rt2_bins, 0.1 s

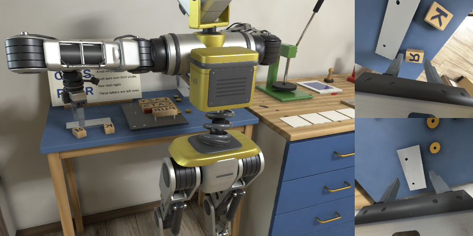R 555 -119 60, 0 0 -100, 8 100 0, 74. L 225 423 61, 0 0 -100, -96 -28 0, 53. Base. Camera -779 378 490, 87 -29 -41, -32 -95 1

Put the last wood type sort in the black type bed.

0 128 128 128 128 128 128 84 127 129 128 128 128 131 133 128 128 128
